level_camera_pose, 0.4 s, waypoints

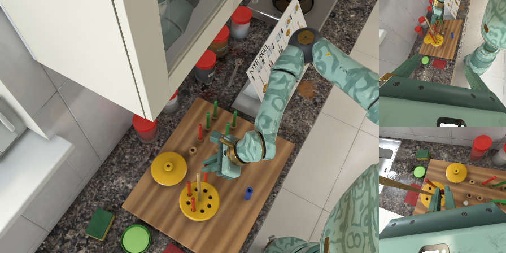R 15 1032 417, -63 78 6, 9 0 100, 10. L 34 814 -38, 4 67 74, 83 39 -39, 110. Camera 1325, -3 88 47, 100 3 0
R504758354437578506509500600010 L508704240504567574583539461110

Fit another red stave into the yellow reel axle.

R503760348438578505508501600000
